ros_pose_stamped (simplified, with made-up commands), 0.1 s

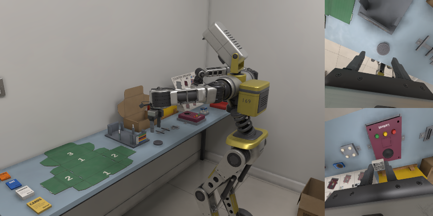R 453 -220 152, 20 0 -98, 0 100 0, 31. L 378 300 112, 0 0 -100, 26 -97 0, 76. Base. Camera -585 1397 727, 61 -73 -32, -77 -64 0
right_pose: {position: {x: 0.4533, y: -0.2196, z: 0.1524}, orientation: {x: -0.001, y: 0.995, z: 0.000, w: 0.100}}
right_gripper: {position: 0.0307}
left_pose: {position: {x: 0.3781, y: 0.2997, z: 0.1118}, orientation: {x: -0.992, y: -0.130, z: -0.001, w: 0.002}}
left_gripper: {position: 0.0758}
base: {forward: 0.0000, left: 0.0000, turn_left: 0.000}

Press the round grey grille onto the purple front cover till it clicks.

right_pose: {position: {x: 0.4536, y: -0.2197, z: 0.1521}, orientation: {x: -0.002, y: 0.995, z: 0.000, w: 0.100}}
right_gripper: {position: 0.0207}
left_pose: {position: {x: 0.3785, y: 0.2994, z: 0.1117}, orientation: {x: -0.992, y: -0.130, z: -0.001, w: 0.001}}
